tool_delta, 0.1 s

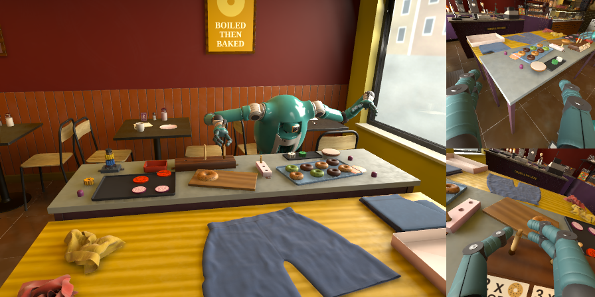R 3 522 1582, 17 35 -92, -91 -31 -28, 23, tips 0 -21 145, 12 19 147, -12 20 146. L 942 425 1954, -47 32 -82, -87 -1 49, 126, tips 0 75 145, 12 -74 147, -12 -74 147. Base. Camera 1514, 0 33 94, 100 0 0

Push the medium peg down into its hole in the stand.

R510506496505500513500t500500501i500500500m500500500 B500500500
